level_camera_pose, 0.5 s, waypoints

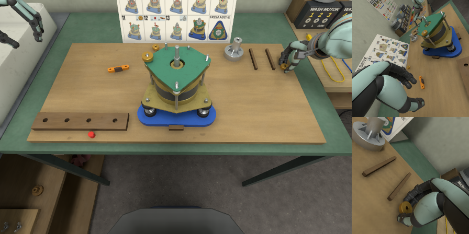R 367 408 427, 0 100 -1, 1 1 100, 22, tips 12 21 105, 20 56 105, 5 55 106. L -299 214 299, 0 100 1, -83 0 -56, 29, tips 13 -18 104, 20 -59 105, 5 -60 105. Base. Head 0 46. Camera 1239, 0 87 49, 100 0 0
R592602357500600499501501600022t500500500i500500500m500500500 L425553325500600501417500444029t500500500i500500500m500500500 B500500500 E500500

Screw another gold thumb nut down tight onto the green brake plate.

R592602357500600499501501600004t502523492i499490497m499489495 Lm500501500
